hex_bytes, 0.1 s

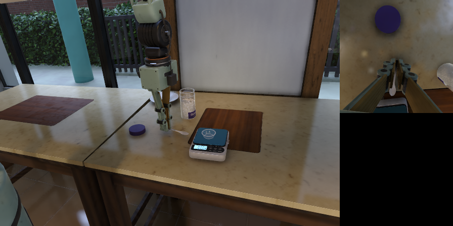R -56 437 806, 0 100 0, 54 -1 84, 6. Camera 476, -4 43 90, 100 9 0

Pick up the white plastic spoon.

81A8356EE80784E7D2FF9
